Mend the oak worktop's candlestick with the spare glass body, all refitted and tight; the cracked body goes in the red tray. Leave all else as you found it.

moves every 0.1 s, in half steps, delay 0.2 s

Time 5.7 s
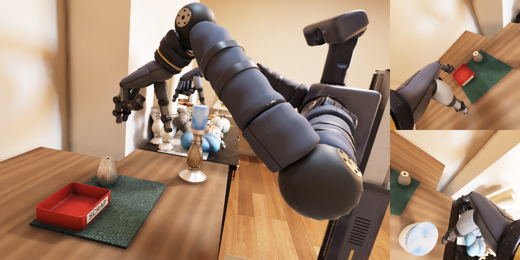C515 R498534466500600500408500539072t515488623i516605624m506544579r490539571l479538566e558498528 L477534375500600500592500461096t515512623i523394624m506394625r490460567l479461560e544533319

R541510515485504489500t500509502i500492502m500499497r500500498l501500498e503504512 L503486520515500491500e506472494
R563512522477508484500t500507502r500500499e525508552 L504480524519498489500t500499501i500500501m500501500e494486504
R575514523473512484500t500503501i500497501m500500499l500500499e534502558 L506480524515496491500t500498501i500502501m500503500
R575514519473518484500t500499500i500501500m500501501e533506552 L506478530513494493500
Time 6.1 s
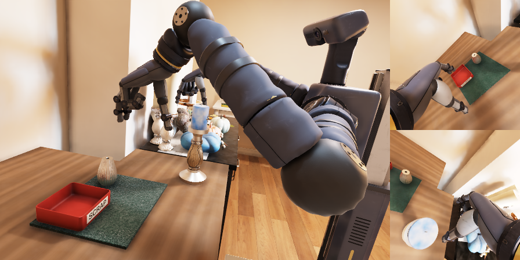C515 R502535467504600495409506540066t515492624i516601625m506544574r490540566l479539560e559499531 L477533377503600505592499461096t515511623i524396624m506395625r490460567l479461560e545530319

R573514513477520484500l500500501e527512544 L508470537511490493500i500501500m500501500
R570512507479524485500t500501500i500498500 L511462545507484492500t500496501i500499500m500502500l500500499e439510544
R564512504483528489500t500512502i500487502m500500498r500501498l500500499 L513456551501480492500t500488503i500503501m500506501r500499498l500500498e439490546
R556512500486532493500t500503500i500496500m500499500r500501500l501500500 L515456549496478494500t500498500i500498499m500501500r500499500l500500499e443474548
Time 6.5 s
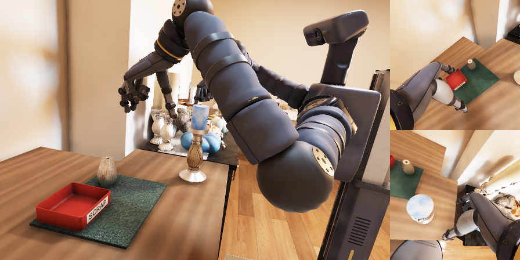C515 R518538470513596475415524548062t515494625i516599626m506544574r490540566l479539559e566501543 L479528384509598516594497466096t515510624i524400626m506397625r490460567l479461560e536534324

R549512493488534497500t500501499r500500501l501500500 L515458545494476498500t500490502i500503501m500505501r500499498l500500499e451466545
R537514486492534501500i500502498m500500501l500500501e500498502 L513464539492478499500t500503499i500499499m501501500r500500501l500500501e463462538
R529516482496534506500t500500499i500499499e495490488 L512470531492482499500t500502499i500499499e476454526
R522520477497532510500t500503500i500497500 L510476529492484499500m500500499e491446513
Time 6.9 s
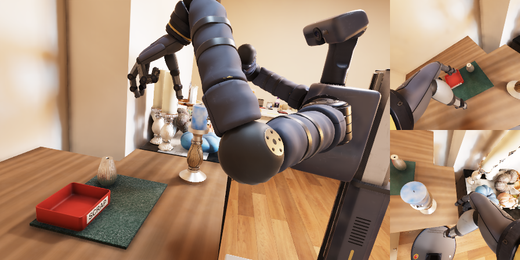C515 R531541469510592462430534563053t515500625i516593626m506543574r490541566l479539559e569501547 L482519394510598516598493482086t515502626i524402627m506400626r490460565l479461559e524530334

R514526475497532512500t499504500i499496500 L510478527492484499500t500501499i500497498m500501499e499438508
R506530474499530516500t499504500i499495500 L510478529492484499500i500496498e501438508
R500538476501528520500t500504500 L510478529492484499500t500499500i500496498m500501500e503434512
R494546476500524526500t500504500i500497500e477486454 L510478531490482499500t500496500i500494498m500503500e505428516
